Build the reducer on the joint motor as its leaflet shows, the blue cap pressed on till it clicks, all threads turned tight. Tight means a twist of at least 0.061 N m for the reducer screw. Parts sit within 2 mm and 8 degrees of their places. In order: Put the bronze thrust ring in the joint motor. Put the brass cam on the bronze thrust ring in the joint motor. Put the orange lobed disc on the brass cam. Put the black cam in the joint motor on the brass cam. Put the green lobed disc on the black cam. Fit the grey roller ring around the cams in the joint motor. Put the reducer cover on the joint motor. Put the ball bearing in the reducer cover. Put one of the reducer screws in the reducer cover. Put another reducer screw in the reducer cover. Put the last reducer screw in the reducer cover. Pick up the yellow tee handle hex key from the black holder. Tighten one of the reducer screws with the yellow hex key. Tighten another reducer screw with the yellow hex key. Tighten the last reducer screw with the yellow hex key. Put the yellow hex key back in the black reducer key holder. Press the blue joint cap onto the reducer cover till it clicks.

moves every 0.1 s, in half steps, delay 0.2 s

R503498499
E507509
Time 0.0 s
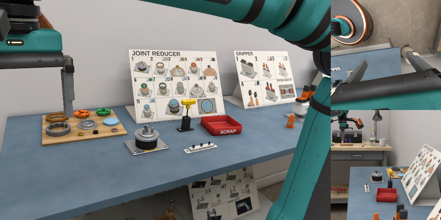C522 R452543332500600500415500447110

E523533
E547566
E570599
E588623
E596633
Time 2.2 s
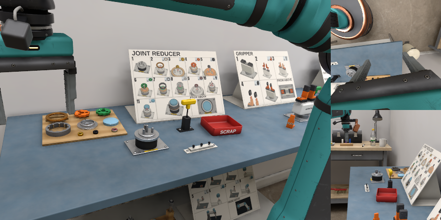C522 R452547348494599508418500442090

R503526643528484520500
R504526644530482523500
R503526643530482524500
R504526642529482527500
R502524642529482528500
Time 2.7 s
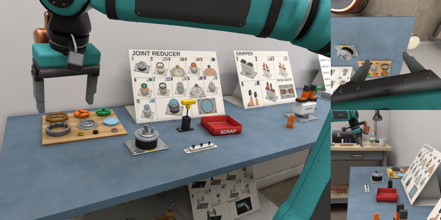C522 R452552375479595523425500433090

R503524640528482529500
R502524640528482528500
R502524642528482529500
R503522640525482528500
R503522636522484526500
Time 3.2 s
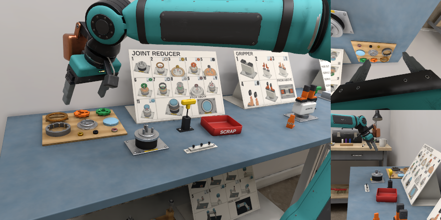C522 R452558405458583536435499424090

R503522628520486525500
R503520613516488521500
R504516596513492518500
R503510571511494512500
R503506551
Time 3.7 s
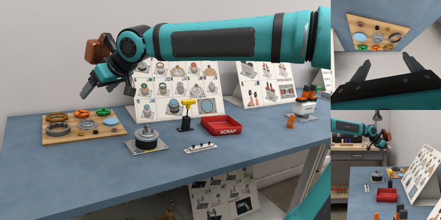C522 R452564433440569540444499417090

R503502527505498504500
R503500512
R502498503501500502500
hold
hold
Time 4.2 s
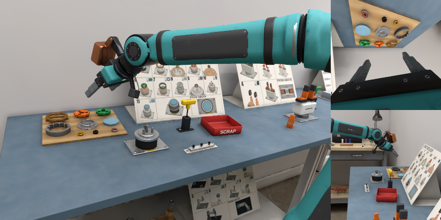C522 R452564438438567541445500416090

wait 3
R502496496
hold
R502496496
hold
hold
R492492503
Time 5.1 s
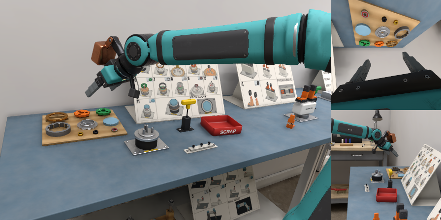C522 R452564437438567541445500417090

R478490507
R456496517
R436508526
R415522535
R402532541
R394538543
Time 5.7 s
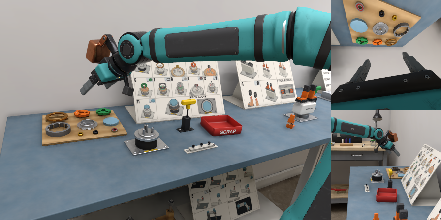C522 R444564441438567541445500417090

R393542544
R393546545
R396548542
R404554540
R417560534
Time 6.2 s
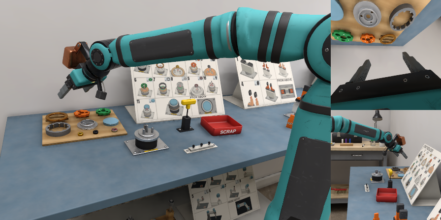C522 R422573450438567541445500417090

R437560527
R457558519
R478546510
R491534504
R498520501
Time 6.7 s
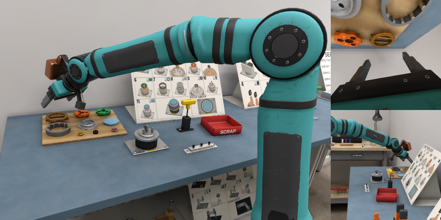C522 R406587457438567541445500417090

hold
hold
hold
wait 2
R503496501
hold
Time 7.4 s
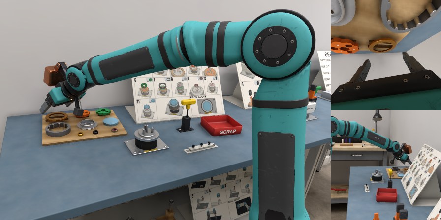C522 R405590457438567541445500417090

hold
R503508501
R503520501
R503528501
R503528501
R504522499
R504518499
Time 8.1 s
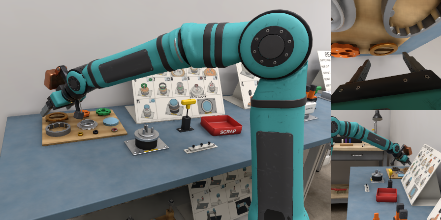C522 R405594457438567541445500417090

hold
R502504499
hold
R502498499500500500460
R502496499500500500460
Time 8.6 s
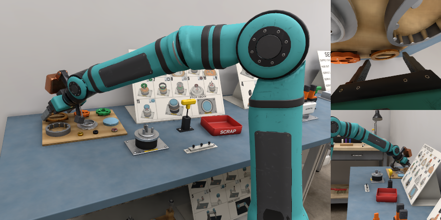C522 R406597457438567541445500417090

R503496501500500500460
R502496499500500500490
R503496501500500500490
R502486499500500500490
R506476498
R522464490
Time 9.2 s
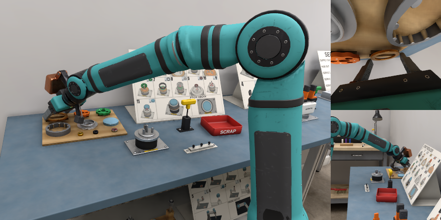C522 R406597457438567541445500417076

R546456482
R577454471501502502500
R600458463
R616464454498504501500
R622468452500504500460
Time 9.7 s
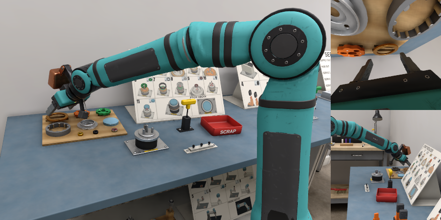C522 R414590454438567542445500417071

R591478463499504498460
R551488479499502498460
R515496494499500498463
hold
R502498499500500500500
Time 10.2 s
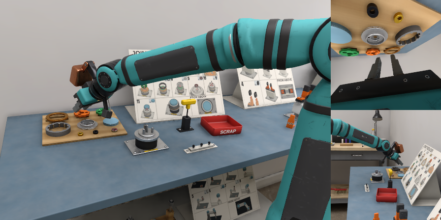C522 R432585447439567542443500418009

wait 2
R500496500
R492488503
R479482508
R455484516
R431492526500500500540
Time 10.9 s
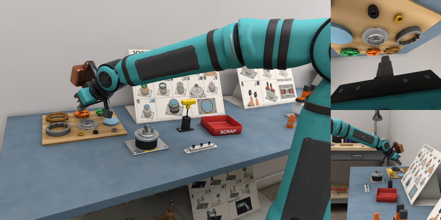C522 R431585447439567542443500418000

R410506536500500500540
R403514539500500500540
R410520536501500502540
R427522529501500502540
R450524520501500502528
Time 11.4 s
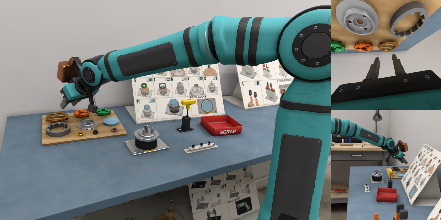C522 R415585454440568542443500418051

R471522511
R486514505
hold
hold
hold
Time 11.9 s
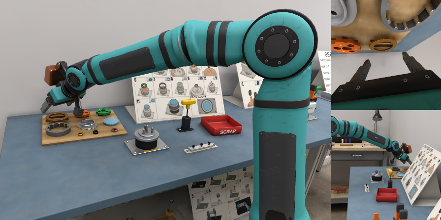C522 R406590457439567543443500418089

hold
R504508499
R504520499
R503528500
R503528500
R503524500
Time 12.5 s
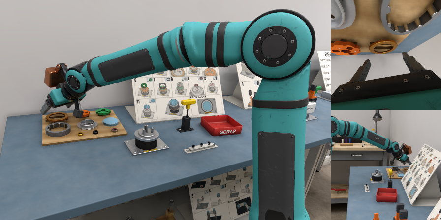C522 R406593457439567543443500418089

R503518498
R502510499
hold
hold
R503496500500500500460
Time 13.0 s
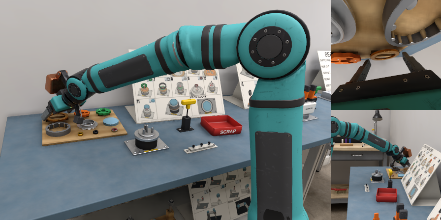C522 R406597457439567543443500418089

R503496500500500500460
R503496498500500500460
R503496498500500500490
R503496498500500500490
R503488500500500500490
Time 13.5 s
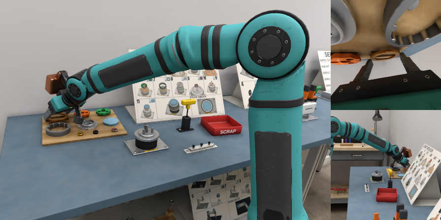C522 R406597457439567543443500418076

R504476499
R521464492
R543456482
R574454470
R599456460500502500500
